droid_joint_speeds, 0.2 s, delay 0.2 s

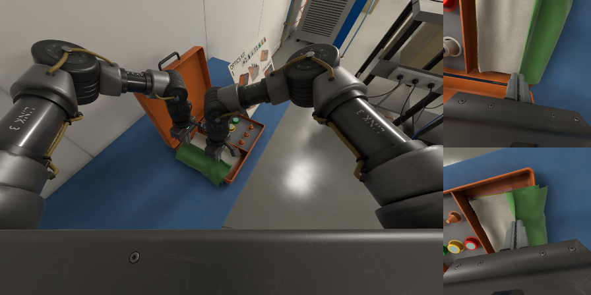R joints 88 -6 -117 86 -63 1 124, 464 14 81, -2 1 -100, -85 52 2, 2. L joints 90 14 -120 83 -61 4 -142, 548 154 80, -2 2 -100, -85 53 2, 2. Torso joints 811. Base. Head 0 57. Camera 120 0 693, 54 0 -84, 0 -100 0

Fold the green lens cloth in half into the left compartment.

[-0.05, 0.05, -0.05, -0.22, 0.06, 0.10, -0.25, 0.98, -0.08, -0.25, -0.08, -0.51, 0.00, 0.21, -0.19, 0.97, 0.000, 0.000, 0.000, 0.00, 0.00, 0.00]
